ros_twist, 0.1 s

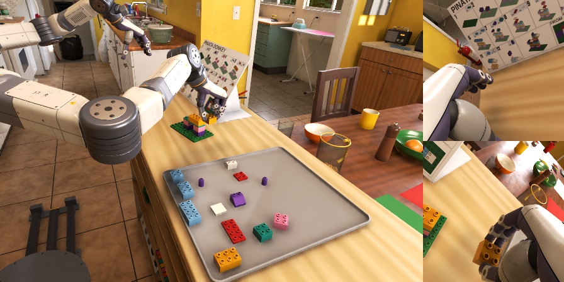R 611 -401 131, 0 0 -100, 98 -19 0, 27, tips 14 25 124, 23 67 125, 6 68 125, -10 42 56, -22 42 51. L 624 32 248, 0 0 -100, -100 0 0, 96, tips 15 12 123, 21 -106 124, 4 -106 125, -13 -107 122, -28 -104 102. Camera 29 -944 495, 64 59 -50, 69 -72 4

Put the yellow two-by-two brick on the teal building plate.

right_twist: {linear: {x: 0.076, y: 0.216, z: -0.001}, angular: {x: -0.01, y: -0.01, z: 0.11}}
right_gripper: {position: 0.012}
right_thumb: {thumb_x: 0.000, thumb_y: 0.000, thumb_z: 0.000}
right_index: {index_x: 0.000, index_y: 0.000, index_z: 0.000}
right_middle: {middle_x: 0.000, middle_y: 0.000, middle_z: 0.000}
right_ring: {ring_x: 0.000, ring_y: 0.000, ring_z: 0.000}
right_little: {little_x: 0.000, little_y: 0.000, little_z: 0.000}
left_twist: {linear: {x: 0.000, y: 0.000, z: 0.000}, angular: {x: 0.00, y: 0.00, z: 0.00}}
left_gripper: {position: 0.096}
left_thumb: {thumb_x: 0.000, thumb_y: 0.000, thumb_z: 0.000}
left_index: {index_x: 0.000, index_y: 0.000, index_z: 0.000}
left_middle: {middle_x: 0.000, middle_y: 0.000, middle_z: 0.000}
left_ring: {ring_x: 0.000, ring_y: 0.000, ring_z: 0.000}
left_little: {little_x: 0.000, little_y: 0.000, little_z: 0.000}
